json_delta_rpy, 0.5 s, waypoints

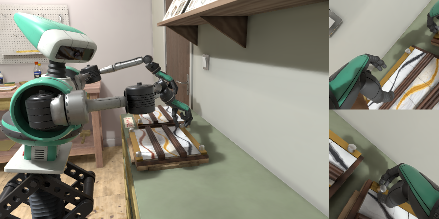R 583 133 71, 3 -2 -100, 100 0 3, 22, tips 15 27 124, 24 63 126, 6 65 126, -10 41 62, -22 40 56. L 571 396 170, 0 0 -100, -95 32 0, 65, tips 15 -7 124, 24 -87 125, 6 -87 125, -10 -40 66, -21 -40 59. Base. Camera 247 -1042 463, 20 95 -25, 98 -21 -2

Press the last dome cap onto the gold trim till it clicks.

{"right": {"position": {"x": -1.7, "y": -0.9, "z": 18.8}, "rotation": {"roll": 0.5, "pitch": 0.8, "yaw": 0.0}, "grip": 0.16, "thumb": {"thumb_x": 0.0, "thumb_y": 5.9, "thumb_z": 0.0}, "index": {"index_x": -0.1, "index_y": -2.4, "index_z": 0.1}, "middle": {"middle_x": 0.0, "middle_y": -4.3, "middle_z": 0.0}, "ring": {"ring_x": 0.0, "ring_y": -1.1, "ring_z": 4.4}, "little": {"little_x": 1.0, "little_y": -1.0, "little_z": 3.2}}, "left": {"position": {"x": -0.2, "y": -0.2, "z": 0.2}, "thumb": {"thumb_x": 0.1, "thumb_y": -0.5, "thumb_z": 0.0}, "index": {"index_x": 0.0, "index_y": 0.5, "index_z": 0.0}, "middle": {"middle_x": -0.1, "middle_y": 0.5, "middle_z": 0.0}, "ring": {"ring_x": 0.0, "ring_y": -0.1, "ring_z": 0.0}, "little": {"little_x": 0.2, "little_y": 0.0, "little_z": -0.7}}}
